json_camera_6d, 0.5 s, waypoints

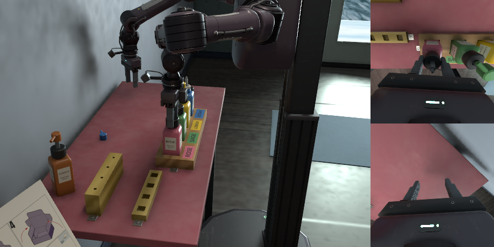R -243 -188 1912, -1 89 45, -53 -39 75, 66. L -42 -10 1378, -1 89 45, 24 -44 87, 43. Base. Camera 762, 1 -89 -45
{"right": {"position": [-0.243, -0.188, 1.912], "rotation": [-0.847, 0.230, -0.480, -0.532, -0.386, 0.754], "gripper": 0.066}, "left": {"position": [-0.042, -0.010, 1.378], "rotation": [-0.972, -0.120, 0.205, 0.236, -0.438, 0.868], "gripper": 0.043}, "base": [0.000, 0.000, 0.000]}

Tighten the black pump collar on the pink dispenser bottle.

{"right": {"position": [-0.243, -0.188, 1.912], "rotation": [-0.847, 0.230, -0.480, -0.532, -0.386, 0.754], "gripper": 0.066}, "left": {"position": [-0.042, -0.008, 1.378], "rotation": [-0.788, -0.287, 0.545, 0.616, -0.351, 0.705], "gripper": 0.033}, "base": [0.000, 0.000, 0.000]}
